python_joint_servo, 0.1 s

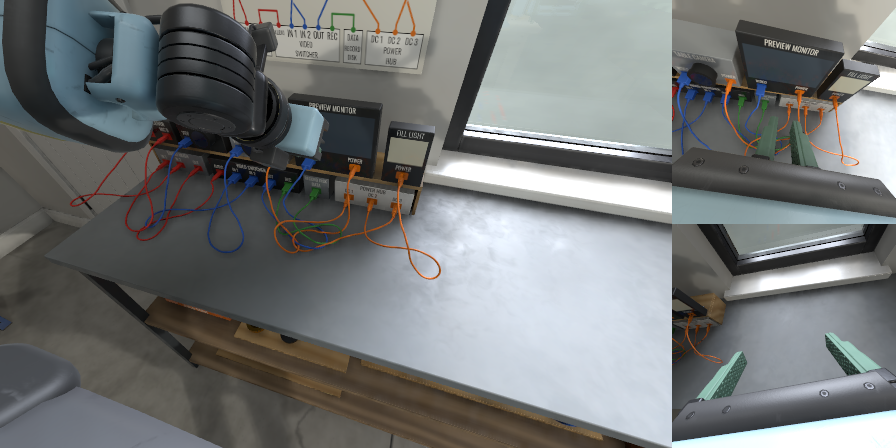R joints 126 79 -61 129 80 -79 42, 505 -344 263, 69 11 -71, 15 -99 -1, 110. L joints 151 47 -102 124 64 -73 78, 572 177 212, 71 -5 -70, -7 -100 0, 19. Torso joints 274. Base. Head 17 46. Camera 231 24 430, 67 21 -72, 29 -96 0
right.servo_j([2.206, 1.386, -1.058, 2.246, 1.402, -1.386, 0.725])
right.gripper.move(0.110)
left.servo_j([2.634, 0.822, -1.778, 2.158, 1.116, -1.280, 1.363])
left.gripper.move(0.019)
torso.move(0.274)
base.move(0.000, 0.000, 0.000)
head.move(0.299, 0.799)

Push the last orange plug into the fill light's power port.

right.servo_j([2.207, 1.384, -1.058, 2.246, 1.402, -1.389, 0.726])
left.servo_j([2.623, 1.030, -1.684, 2.239, 1.183, -1.300, 1.183])
